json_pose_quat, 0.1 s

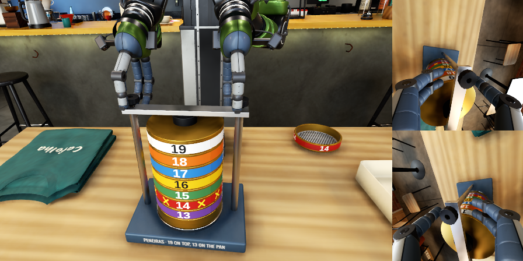R 564 -109 294, 35 -3 -93, -93 9 -36, 55, tips 0 -38 146, 12 34 147, -12 34 147. L 566 95 293, 35 3 -94, 93 7 35, 54, tips 0 37 146, 12 -34 147, -12 -34 147. Base. Camera 1022 82 485, -87 -12 -48, -12 99 -3
{"right": {"position": [0.564, -0.109, 0.294], "rotation": [0.122, -0.662, 0.728, -0.134], "gripper": 0.055, "thumb": [0.000, -0.038, 0.146], "index": [0.012, 0.034, 0.147], "middle": [-0.012, 0.034, 0.147]}, "left": {"position": [0.566, 0.095, 0.293], "rotation": [0.121, 0.668, 0.722, 0.133], "gripper": 0.054, "thumb": [0.000, 0.037, 0.146], "index": [0.012, -0.034, 0.147], "middle": [-0.012, -0.034, 0.147]}, "base": [0.000, 0.000, 0.000]}

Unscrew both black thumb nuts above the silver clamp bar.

{"right": {"position": [0.570, -0.102, 0.295], "rotation": [0.124, -0.662, 0.727, -0.135]}, "left": {"position": [0.570, 0.101, 0.294], "rotation": [0.122, 0.667, 0.723, 0.134], "thumb": [0.000, 0.037, 0.145]}}
